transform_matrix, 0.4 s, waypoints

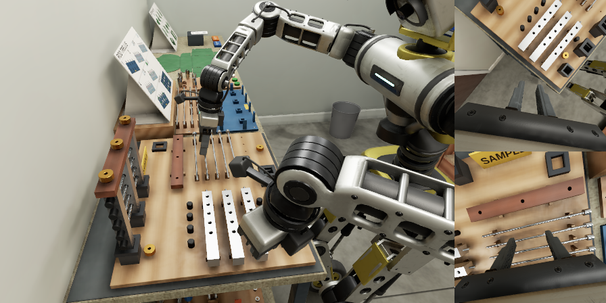R 522 -163 930, 19 0 -98, -1 -100 0, 60. L 442 288 1020, 10 -28 -95, -89 -45 4, 24. Base. Camera 538 584 1419, -10 -82 -57, -99 12 -1
right matrix: 0.981 -0.014 0.192 0.522 -0.014 -1.000 -0.003 -0.163 0.192 0.001 -0.981 0.930; gripper: 0.060
left matrix: 0.443 -0.891 0.102 0.442 -0.846 -0.453 -0.283 0.288 0.298 0.039 -0.954 1.020; gripper: 0.024
base: 0.000 0.000 0.000

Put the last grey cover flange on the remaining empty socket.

right matrix: 0.942 -0.025 0.336 0.660 -0.025 -1.000 -0.004 -0.256 0.336 -0.004 -0.942 0.920
left matrix: 0.443 -0.891 0.101 0.442 -0.846 -0.452 -0.283 0.288 0.298 0.040 -0.954 1.020
